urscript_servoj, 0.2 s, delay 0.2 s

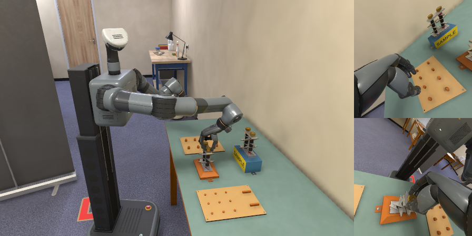R joints 85 46 -85 75 129 -98 -120, 546 -149 155, 1 0 -100, -96 28 -1, 20, tips 17 28 124, 25 62 124, 6 65 125, -13 40 61. L joints 24 44 -39 144 18 -113 75, 446 137 204, 0 -1 -100, -97 -25 0, 35, tips 17 -21 124, 26 -72 124, 6 -73 124, -13 -40 67. Torso joints 667. Base. Camera 478 -1142 754, -8 91 -40, 100 9 0
servoj([1.4831, 0.8097, -1.4829, 1.3060, 2.2506, -1.7073, -2.1010]) # right
rq_move(203) # right
set_thumb([0.017, 0.028, 0.124]) # right
set_index([0.025, 0.062, 0.124]) # right
set_middle([0.006, 0.065, 0.125]) # right
set_ring([-0.013, 0.040, 0.061]) # right
servoj([0.4240, 0.7628, -0.6894, 2.5120, 0.3070, -1.9641, 1.3036]) # left
rq_move(162) # left
set_thumb([0.017, -0.021, 0.124]) # left
set_index([0.026, -0.072, 0.124]) # left
set_middle([0.006, -0.073, 0.124]) # left
set_ring([-0.013, -0.040, 0.067]) # left
set_torso([0.667])
set_base([0.000, 0.000, 0.0000])

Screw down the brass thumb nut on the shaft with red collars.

servoj([1.4671, 1.1020, -1.5210, 1.5907, 2.3685, -1.1627, -1.4250]) # right
rq_move(243) # right
set_thumb([0.018, 0.042, 0.120]) # right
set_index([0.025, 0.057, 0.123]) # right
set_middle([0.006, 0.058, 0.122]) # right
set_ring([-0.013, 0.041, 0.057]) # right
servoj([0.4249, 0.7624, -0.6882, 2.5129, 0.3080, -1.9657, 1.3032]) # left
rq_move(161) # left
set_thumb([0.017, -0.021, 0.123]) # left
